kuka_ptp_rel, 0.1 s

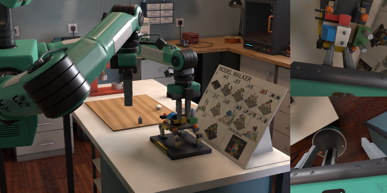R joints 132 66 -101 126 -59 102 -110, 397 -299 1111, 0 0 -100, -14 -99 0, 110. L joints 98 11 -96 75 98 -87 -15, 647 -22 935, 0 0 -100, 98 18 0, 21. Torso joints 549. Base. Camera 215 -1369 1425, 20 94 -28, 98 -21 -1

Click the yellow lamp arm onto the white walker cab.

L: PTP_REL {A1 0.02, A2 0.05, A3 -0.01, A4 0.07, A5 -0.03, A6 -0.02, A7 0.04}
L: GRIP(35.8)
